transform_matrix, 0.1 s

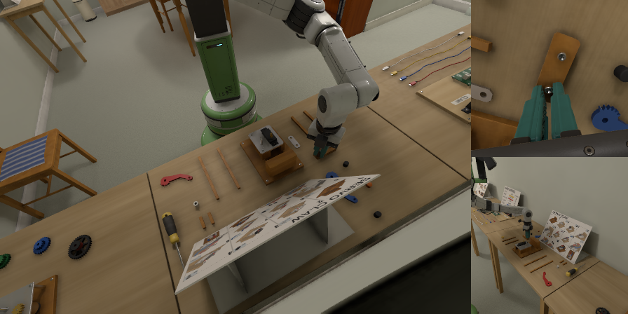R 741 314 28, 0 0 -100, 66 75 0, 11. Base. Camera 1143 67 648, -58 -6 -81, 11 98 -15
matrix: -0.751 0.660 -0.002 0.741 0.660 0.751 -0.005 0.314 -0.002 -0.005 -1.000 0.028; gripper: 0.011
base: 0.000 0.000 0.000

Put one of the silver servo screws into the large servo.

matrix: -0.752 0.659 -0.001 0.741 0.659 0.752 -0.004 0.314 -0.002 -0.004 -1.000 0.028; gripper: 0.000
